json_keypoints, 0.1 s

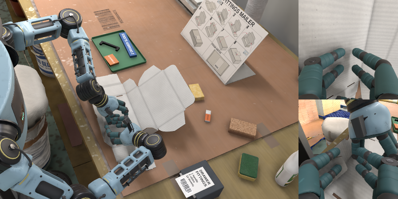R 419 -21 64, -49 78 -38, 81 57 12, 29, tips 18 -22 131, 19 23 131, -19 22 131, -19 -21 130. L 466 51 24, 56 -2 -83, 83 11 55, 12, tips 19 15 131, 19 -13 130, -19 -16 132, -19 15 131. Base. Camera 270 -739 1061, 24 62 -75, 96 -28 8
{"right": {"points": [478.4, -114.9, 109.3, 399.3, -34.8, 61.1, 438.8, -7.1, 66.8], "thumb": [18.3, -22.2, 131.4], "index": [18.6, 22.5, 130.6], "middle": [-18.6, 22.2, 131.1], "ring": [-18.6, -20.9, 130.5]}, "left": {"points": [399.6, 54.2, 123.8, 479.5, 53.0, 32.9, 453.4, 49.5, 15.5], "thumb": [18.6, 14.6, 131.1], "index": [18.6, -13.2, 130.3], "middle": [-18.6, -16.3, 131.6], "ring": [-18.6, 14.9, 131.0]}, "base": [0.0, 0.0, 0.000]}

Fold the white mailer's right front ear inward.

{"right": {"points": [472.6, -107.5, 105.7, 390.3, -31.3, 56.7, 428.2, -2.0, 62.2], "index": [18.6, 22.6, 130.6], "middle": [-18.6, 22.8, 131.3], "ring": [-18.6, -21.2, 130.6]}, "left": {"points": [400.3, 54.4, 112.9, 495.8, 55.0, 31.9, 436.6, 46.7, -6.7], "index": [18.6, -53.2, 133.3], "middle": [-18.6, -29.3, 134.6], "ring": [-18.6, 15.0, 131.1]}}
